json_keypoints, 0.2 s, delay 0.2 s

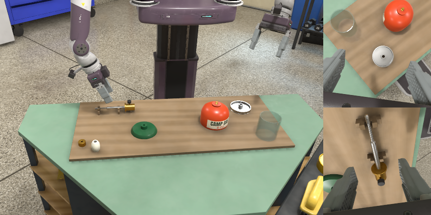R 373 -357 95, -1 38 -92, -100 -1 1, 64. L 410 234 287, 30 -33 -90, -75 -66 -1, 94. Base. Camera 1385 -281 711, -82 11 -56, 12 99 3
{"right": {"points": [373.7, -403.0, 206.3, 414.6, -356.6, 95.2, 330.6, -357.6, 95.6]}, "left": {"points": [374.5, 273.0, 394.2, 367.5, 195.9, 286.2, 452.8, 271.6, 286.9]}, "base": [0.0, 0.0, 0.000]}

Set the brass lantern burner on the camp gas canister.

{"right": {"points": [372.5, -402.4, 195.2, 413.9, -356.6, 84.1, 329.9, -357.4, 84.2]}, "left": {"points": [416.0, 190.2, 417.6, 408.1, 108.9, 312.8, 496.4, 181.0, 312.2]}, "base": [-0.1, 0.1, 0.000]}
